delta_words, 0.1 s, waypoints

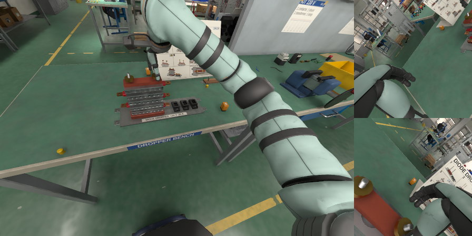R -62 221 398, 0 100 0, -29 0 96, 62, tips 6 0 104, 20 74 105, 5 75 105. L -448 76 109, 0 100 0, 9 0 -100, 72, tips 12 3 105, 21 -82 105, 5 -82 105. Base. Camera 397, 7 76 65, 100 -9 0

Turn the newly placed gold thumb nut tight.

R left 14 up 1 away 13 tipaway 0 close 11t506502500i500501500m500500500 L away 1 tipaway 0 open 1t500500500i500499500m500500500 B500500500
